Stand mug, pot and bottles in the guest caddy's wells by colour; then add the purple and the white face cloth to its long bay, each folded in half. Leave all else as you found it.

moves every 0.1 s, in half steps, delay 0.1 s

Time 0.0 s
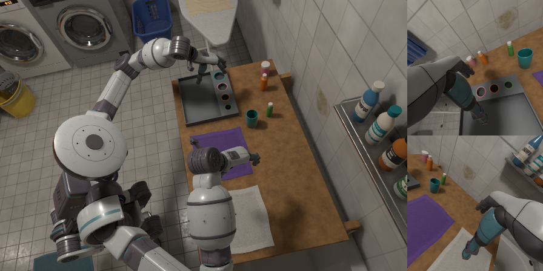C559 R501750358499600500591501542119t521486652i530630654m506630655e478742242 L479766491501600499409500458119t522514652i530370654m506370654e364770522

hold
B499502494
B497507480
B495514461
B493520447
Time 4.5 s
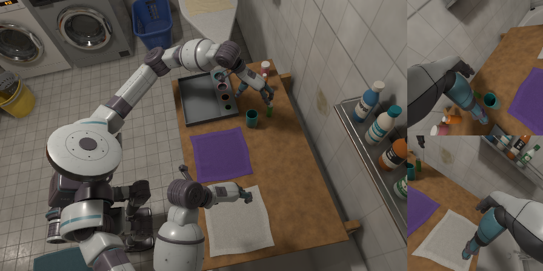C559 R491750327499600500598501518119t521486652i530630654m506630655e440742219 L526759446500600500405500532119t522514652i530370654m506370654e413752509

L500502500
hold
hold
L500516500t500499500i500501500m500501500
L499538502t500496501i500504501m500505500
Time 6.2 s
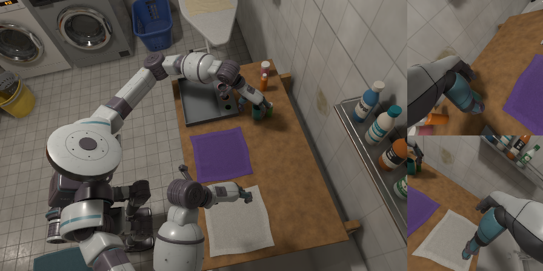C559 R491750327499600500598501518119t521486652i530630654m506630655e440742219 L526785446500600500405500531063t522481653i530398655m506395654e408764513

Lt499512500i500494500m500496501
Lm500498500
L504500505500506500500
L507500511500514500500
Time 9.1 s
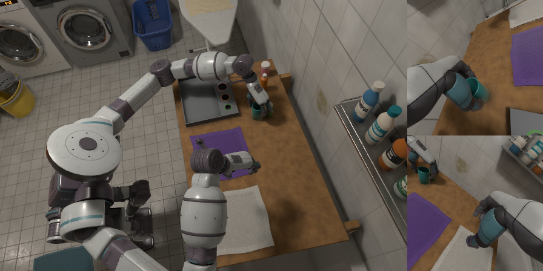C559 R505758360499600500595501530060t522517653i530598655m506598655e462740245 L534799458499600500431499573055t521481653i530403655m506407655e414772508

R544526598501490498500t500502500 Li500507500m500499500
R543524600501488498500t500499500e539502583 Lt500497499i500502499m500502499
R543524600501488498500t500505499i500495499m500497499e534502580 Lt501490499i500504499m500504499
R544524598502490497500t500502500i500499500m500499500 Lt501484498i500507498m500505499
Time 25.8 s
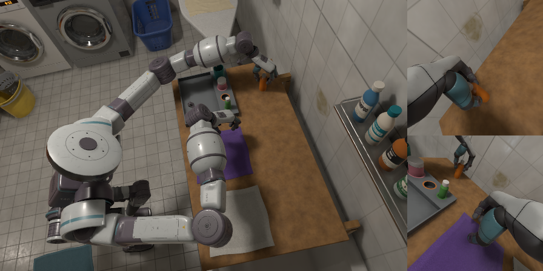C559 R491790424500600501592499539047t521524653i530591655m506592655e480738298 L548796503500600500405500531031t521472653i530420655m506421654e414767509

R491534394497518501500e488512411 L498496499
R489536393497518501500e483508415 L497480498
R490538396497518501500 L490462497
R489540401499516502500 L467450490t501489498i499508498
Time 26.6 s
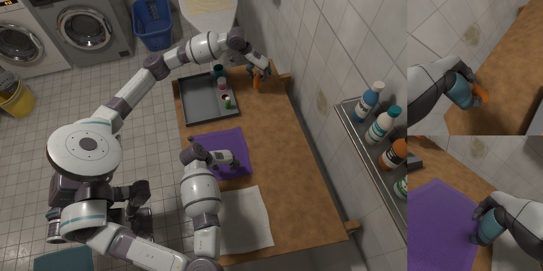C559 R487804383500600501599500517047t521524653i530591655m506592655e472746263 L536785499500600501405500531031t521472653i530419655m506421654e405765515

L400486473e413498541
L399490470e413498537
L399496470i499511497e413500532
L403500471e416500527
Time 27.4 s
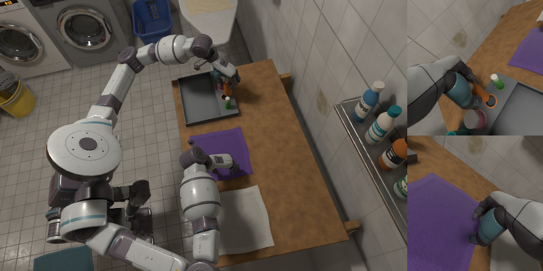C559 R486806381500600500599500515047t521524653i530591655m506592655e472747261 L496783488500600501405500531030t521471654i530419655m506421654e368765530

L494504499
hold
hold
L498504499
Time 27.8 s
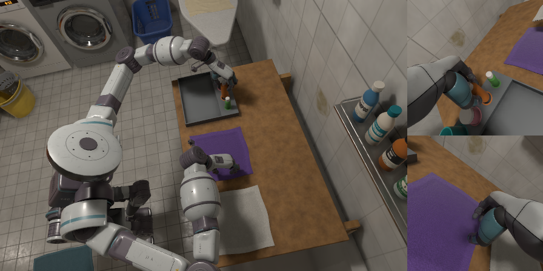C559 R487806381500600500599500515047t521524653i530591655m506592655e472747261 L494784487500600500405500531030t521471654i530419655m506421654e367765530

L498512499
L500520500
L500524500
L500530500
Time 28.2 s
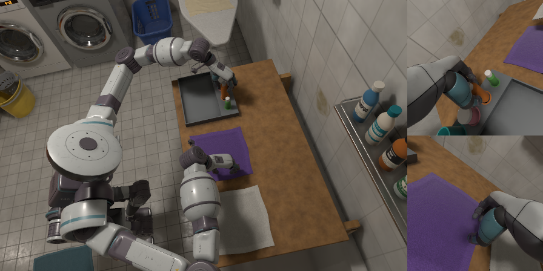C559 R487806381500600500599500515047t521524653i530591655m506592655e472747261 L494787487500600500405500531030t521471654i530419655m506421654e367766530

L500530500
L500526500
L499520502
L499512502
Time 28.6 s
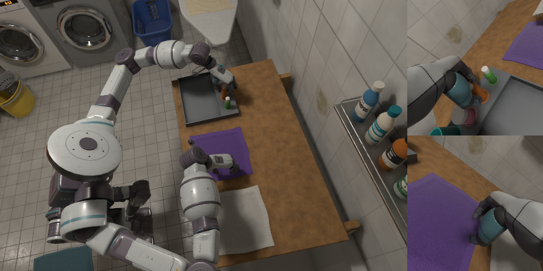C559 R487806381500600500599500515047t521524653i530591655m506592655e472747261 L494793487499600500405500531030t521471654i530419655m506421654e365767530

hold
hold
L500498500t501493498i500505498m500502499
L500496500t501500500i500501500m500501500
Lt500501500i500499500m500499500
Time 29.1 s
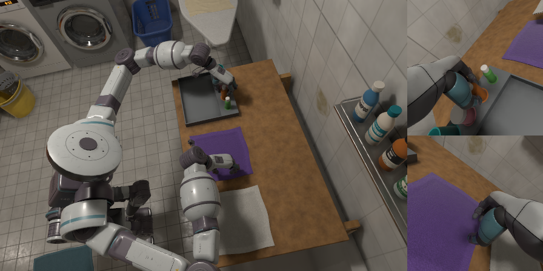C559 R487806381500600500599500515047t521524653i530591655m506592655e472747261 L494794487500600500405500531031t521472653i530419655m506421654e365768530

L500492500
L500476500t499500500i500499500m500498500
L501458498t500501500i500499500e510484499
Re499494502 L500446496t500504500i500495500m500495500
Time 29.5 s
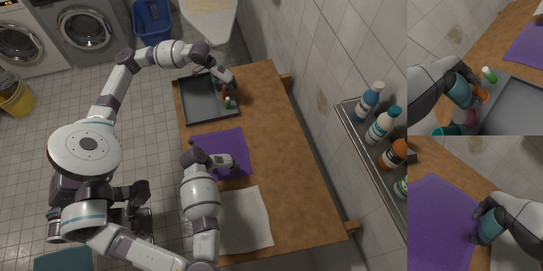C559 R487806381500600500599500515047t521524653i530591655m506592655e472747261 L494791487500600500405500531035t521473654i530417655m505419655e365767530

L502448489500496500500t500507500i500491500m500490500
L505464468500492500500t500508500i500489500m500488500
L509490442500488500500i500491500m500490500
L510510420500484500500t501502500
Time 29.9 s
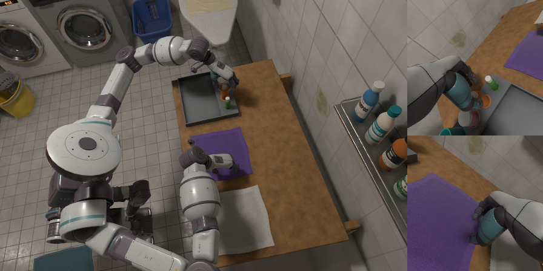C559 R486806381500600500599500515047t521524653i530591655m506592655e472746261 L495782483500600500404500527053t521481654i530407655m505408655e369764529

L506524404502482501500t501499500
L497532398502480501500
L489536401500480500500
L480540404500480500500e527506493
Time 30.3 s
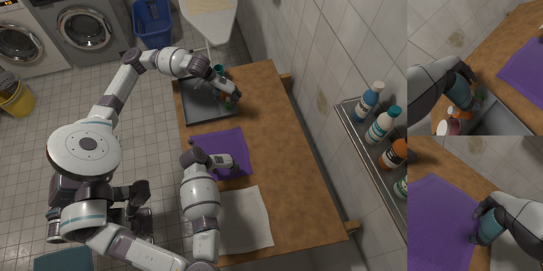C559 R487806381500600500599500515047t521524653i530591655m506592655e472746261 L495787462499600500401499513056t521480654i530404655m505404655e377765527

L473544408500480500500e532502489
L465544410500478500500
L459548413500480500500
L455548422500480500500
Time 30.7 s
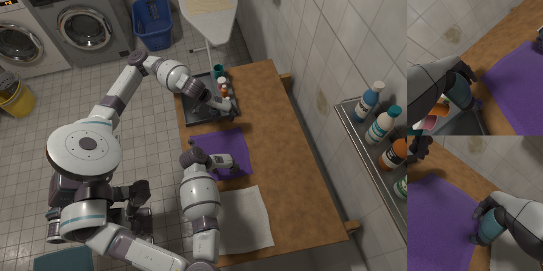C559 R487806381500600500599500515047t521524653i530591655m506592655e472746261 L489796443500600500400500498056t521480654i530404655m505404655e384767525

L456546432500482500500
L466540452500486500500
L476530470500492500500
L489516487499496502500
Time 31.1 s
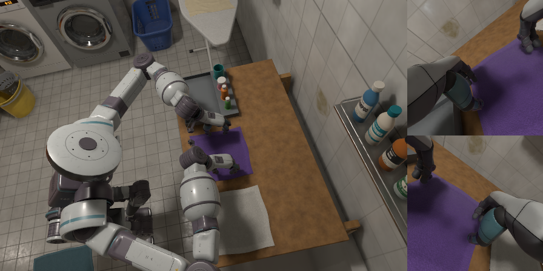C559 R487806381500600500599500515047t521524653i530591655m506592655e472746261 L481805430500600501401500486056t522480654i530404655m505404655e390771522

hold
L500500500
hold
R500502500t500503500i500498500m500498500 L499500502t500497500i500503500m500502500
R501512498i500499500m500499500 L498510503t500494500i500507500m500506500
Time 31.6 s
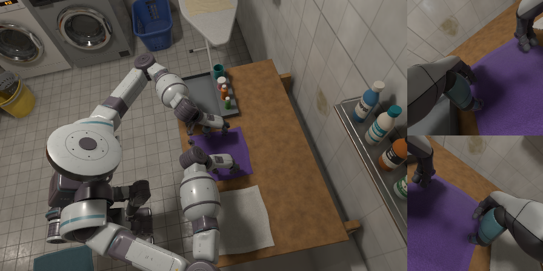C559 R487806381500600500599500515047t521524653i530591655m506592655e472746261 L480807429499600500401499485056t522480654i530404655m505404655e391772522

R503520499t500509499i500495499m500498499 L497520505i500507500e491500504
R502522501t500501500i500498500m500499500 L498522503t500495500i500506500m500506500
R502518501t500503500i500498500m500499500 L501516503t500497499i500504499m500502499
R500516500t501509498i499494499m500496499 L499514502t500490498i500507498m500504499
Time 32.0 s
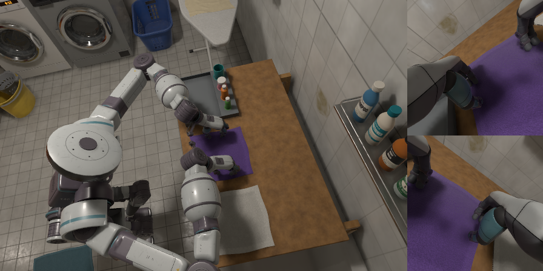C559 R487810381500600500599500515039t521529653i530588654m506590654e472748261 L479810430499600500401499485042t522474654i530412655m505411655e390772522

R500514500t500499500i499500500m500498500 L499514502t500498500i500500499m500501500
R500512500t500502500i500499500m500499500 Lt500498500i500504500
Rt500505500i500497500m500499500 L500512500t500496499i500505499m500503499
Ri500497500 Lt500494499i500507499
Rt500504500i500498500 Lt500495499i500505499m500503500
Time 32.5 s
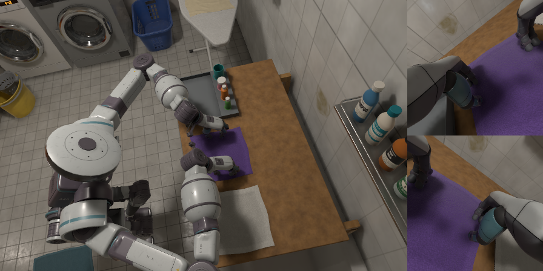C559 R487811381500600500599500515036t521530653i530585654m506588654e472749261 L479811430500600500401500485037t522471653i530414654m505411654e389773523

Rm500498500 Lt500497500
Rt501509498i500495499m500496500 L501510503t501491499i500506499m500504500
R502508497t502521495i500487497m501492499 L501506503t502479495i500514497m501508498
Rt504534489i500479494m501488497 L500504504t503466489i500522493m501513496
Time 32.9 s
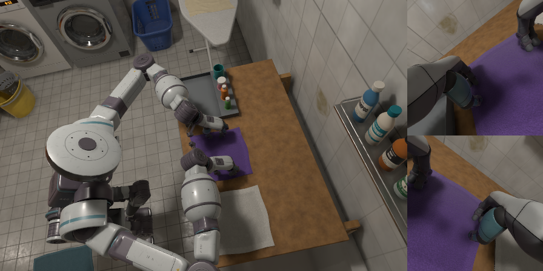C559 R487811381500600500599500515032t521532653i529582654m506587654e472749261 L479811430500600500401500485032t522468653i530419654m506413654e389773523

Rt503532488i500480493m500487496 Lt503469489i500521493m501513496
R498504499t502520492i500486495m500489497 Li499515495m500510498
Rt502518492i500486495m500492498 Lt502482493i499515495
Rt502519492i499484494m500495499 Lt502481492i499517494m500505500
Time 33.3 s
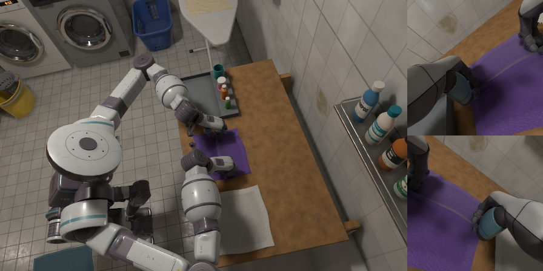C559 R487812380500600500599500515000t524553648i530572652m506573651e472749261 L479811430500600500401500485001t523449648i530428652m506427650e389773523

Rt502520492i499483494m500495500 Lt503479491i500519493m500505499
Lt502480492i500519493m500506499
Rt501518493 Lt502482493i499518494
Rt501515494i500484495 Lt501484495i499517495m500503500
Rt500510497i500487497m500498500 Lt501488496i499514496
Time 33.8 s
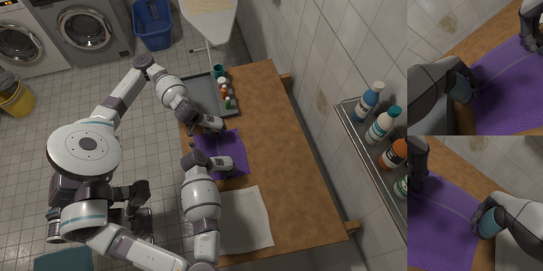C559 R487811380500600500599500515000t523553649i529572653m506570652e472749261 L479811430500600500401500485000t523449649i530429653m506430651e389773523

Rt500506499i500490498m500500501 Lt500491498i500512497m500501501
Rt499503499i500493498 Lt500495499i500509498m500500501
Rt499501500i500495499m500501501 Lt499498500i500506499m500499501
Rt499504499i500493498m500499500 Lt500493498i499509497m500501500
R500504500t500512496i499488496m500497499 L500502500t501485495i499514495m500504499
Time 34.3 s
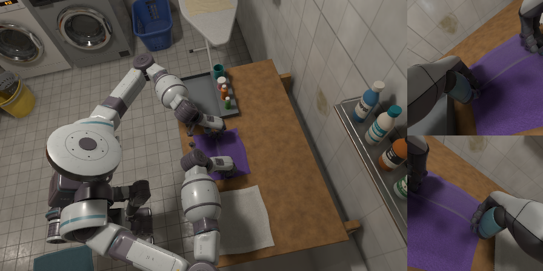C559 R487811380500600500599500515000t523551651i530571654m506571653e472749261 L479811430500600500401500485001t523452652i530430655m506430653e389773523

R500502500t500515494i499486495m500496498 Lt501482493i499516494m500505498
L500502500m500505498
Rm500497499 Lt501482493
Rt501515494
R498498499 L500496500
